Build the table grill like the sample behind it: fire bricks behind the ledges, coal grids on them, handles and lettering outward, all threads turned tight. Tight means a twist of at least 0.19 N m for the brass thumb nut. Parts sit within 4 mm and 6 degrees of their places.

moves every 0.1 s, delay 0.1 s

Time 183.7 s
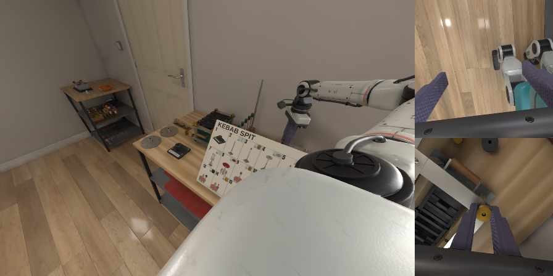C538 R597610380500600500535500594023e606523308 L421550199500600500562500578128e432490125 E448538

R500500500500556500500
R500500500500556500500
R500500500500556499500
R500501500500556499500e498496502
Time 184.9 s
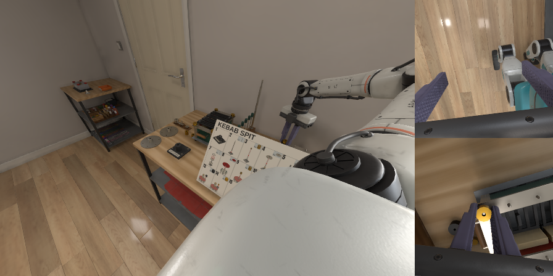C538 R597610380500600500525500403023e603516310 L421550199500600500562500578128e432489125 E448538

R500501500500556500500
R500501500500556500500e496494503
R500501500500556500500
R500501500500552500500
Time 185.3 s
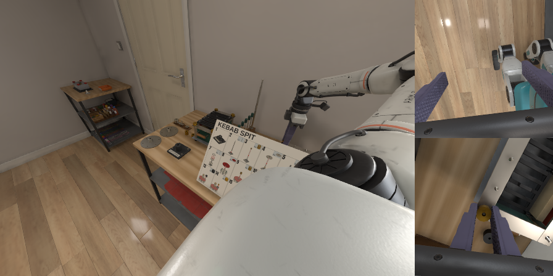C538 R597610380500600500444500417023e601513311 L421550199500600500562500578128e432489125 E448538

R500501500500532500500
R500501500500511500500
hold
hold
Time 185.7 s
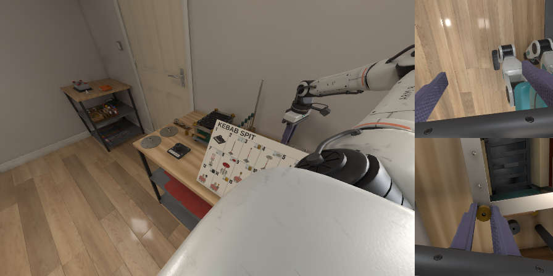C538 R597610380500600500416500445023e600511311 L421550199500600500562500578128e432489125 E448538

R500501500500499500510
hold
hold
hold
R501501500500496500500
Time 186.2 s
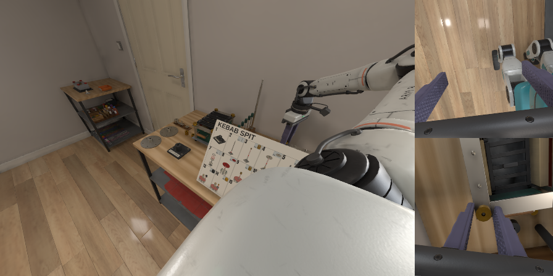C538 R597610380500600500416500445033e600511311 L421550199500600500562500578128e432490125 E448538

R501501500500477500500e504505497
R500501501500455500500
R500501500500445500500
R500501499500444499500e505508498
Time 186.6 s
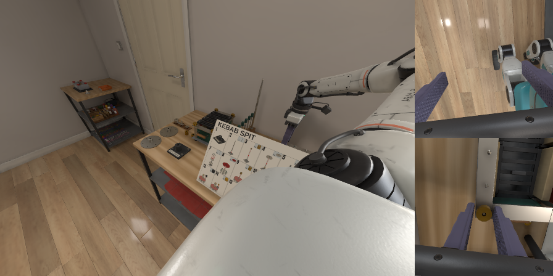C538 R597610380500600500440500420033e601513311 L421550199500600500562500578128e432490125 E448538

R500501500500445500500
R501501500500444500500
R500501500500444500500e504508498
R500501500500444499500
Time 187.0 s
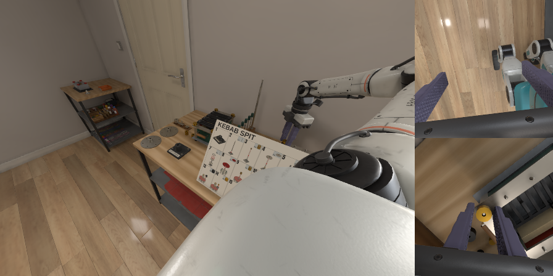C538 R597610380500600500520500402033e603516309 L421550199500600500562500578128e432490125 E448538

R501501500500444500500
R500501500500444500500e504508498
R500500501500445500500
R500500501500445500500
